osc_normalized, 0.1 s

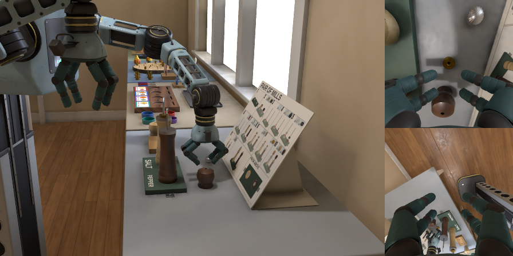R 314 -361 342, 0 0 -100, -98 21 0, 48, tips 18 -32 131, 19 33 131, -19 32 131, -19 -32 131. L 523 50 40, 0 0 -100, 95 31 0, 35, tips 19 26 110, 19 -25 110, -19 -26 111, -19 26 110. Base. Camera 606 -1130 542, -10 95 -31, 99 11 1

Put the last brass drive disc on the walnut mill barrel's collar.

[0.000, 0.000, 0.000, 0.000, 0.000, 0.000, 0.14, 0.000, 0.000, 0.000, 0.000, 0.000, 0.000, 0.000, 0.000, 0.000, 0.000, 0.000, 0.000, 0.000, 0.000, 0.000, 0.000, 0.000, 0.000, 0.37, 0.000, 0.000, 0.000, 0.000, 0.000, 0.000, 0.000, 0.000, 0.000, 0.000, 0.000, 0.000, 0.000, 0.000, 0.000]
